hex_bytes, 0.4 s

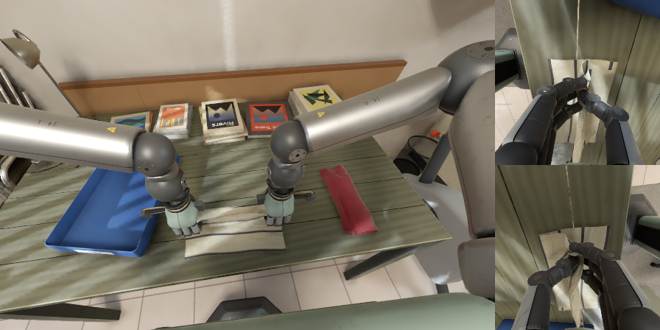R 83 568 260, 1 100 0, 12 0 -99, 0, tips 0 -8 144, 23 -3 143, 0 9 149, -23 -2 144. L -163 569 232, 0 100 2, -11 -2 99, 0, tips 0 10 144, 23 5 143, 0 -6 148, -23 3 143. Base. Camera 663, 0 78 63, 100 0 0

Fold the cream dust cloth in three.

80892CA627FA7FC802FFF8008008008008008008008008008008008007E46A4A61800800800FFF800800800800800800800800800800800800800800800
